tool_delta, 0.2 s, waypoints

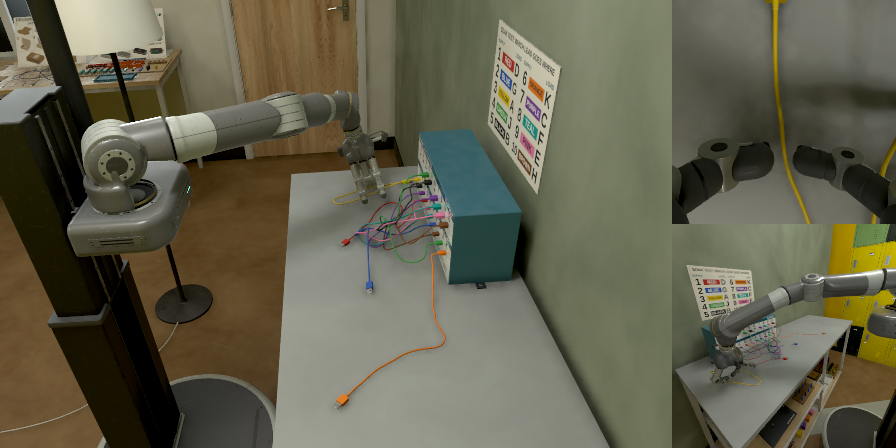R 64 867 1542, 25 97 1, 9 -1 -100, 13, tips 0 -19 158, 30 122 160, 0 16 160, -30 125 157. Base. Camera 893, -3 55 83, 100 5 0

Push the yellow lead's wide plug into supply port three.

R505499517500500499501t500500500i500504496m500500500r500499500 B500500500
